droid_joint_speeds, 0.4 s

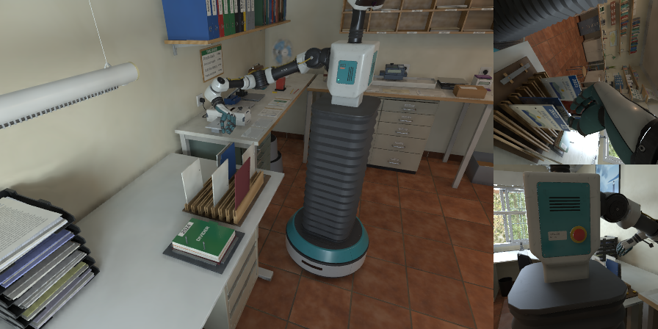R joints 13 66 79 113 -85 -123, 438 -480 296, 56 15 -81, -21 98 3, 14, tips 15 32 124, 21 61 126, 4 61 125, -12 62 122, -27 64 109. Torso joints 439. Base. Camera 1476 313 864, -72 -47 -51, -53 85 -4

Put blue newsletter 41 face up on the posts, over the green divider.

[0.23, -0.31, -0.36, -0.28, -0.27, -0.21, 0.85, 0.000, 0.000, 0.000, 0.000, 0.000, 0.000, 0.000, 0.000, 0.000, 0.000, 0.000, 0.000, 0.000, 0.000, 0.000, 0.000, 0.000, 0.000, 0.000]
